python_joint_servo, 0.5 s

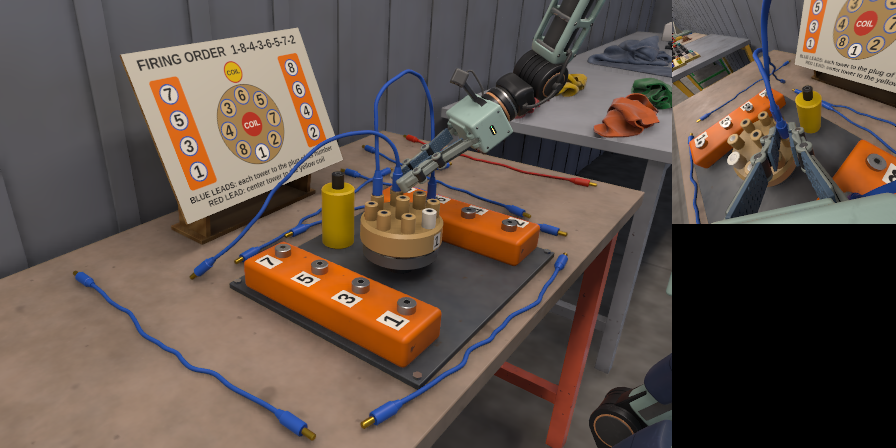R joints 15 31 5 130 98 48 -157, 516 126 955, 46 69 -56, 83 -56 0, 16. Torso joints 364. Base. Camera 34 881 1311, 58 -68 -45, -76 -64 0
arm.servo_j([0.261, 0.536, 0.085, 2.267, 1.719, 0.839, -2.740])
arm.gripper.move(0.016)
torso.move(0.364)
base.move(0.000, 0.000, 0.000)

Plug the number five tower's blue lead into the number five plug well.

arm.servo_j([0.264, 0.532, 0.084, 2.264, 1.706, 0.850, -2.735])
arm.gripper.move(0.026)
